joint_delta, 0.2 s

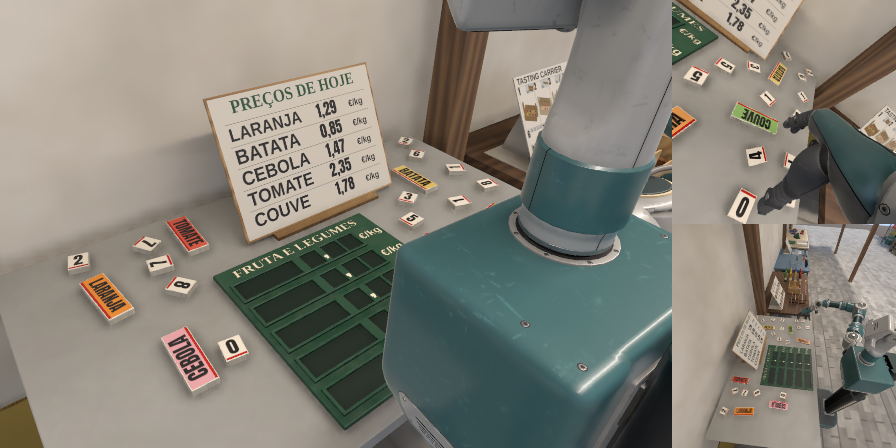R joints 76 113 -86 99 106 -45 -21, 353 -576 1028, 0 0 -100, 100 0 0, 96, tips 15 -12 123, 24 105 124, 6 106 125, -10 40 67, -22 39 60. Torso joints 748. Base. Camera -98 316 1536, 66 -48 -58, -57 -82 3

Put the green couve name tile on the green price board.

R502494490497505513491490t500510501i500486501m500489500r500500500l500500500
